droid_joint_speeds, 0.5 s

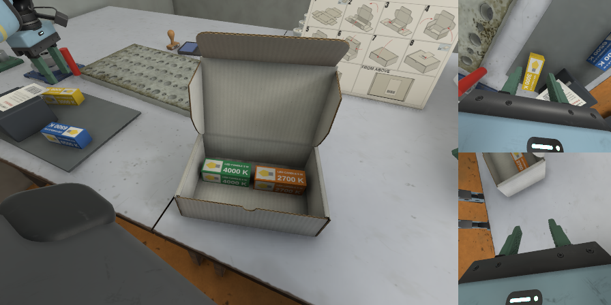R joints 145 42 -98 89 -52 77 -56, 560 -145 914, -9 49 -86, 98 18 0, 55. L joints 132 74 -77 39 -103 103 -95, 436 765 852, 0 -1 -100, -85 -52 0, 50. Torso joints 246. Base. Head 33 48. Camera 228 43 1143, 56 37 -74, 55 -84 0

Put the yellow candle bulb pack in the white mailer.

[0.00, 0.00, 0.00, 0.00, 0.00, 0.00, 0.00, 0.50, -0.29, 0.04, 0.00, 0.06, 0.18, -0.22, -0.02, 0.54, 0.000, 0.000, 0.000, 0.000, 0.00, 0.00]
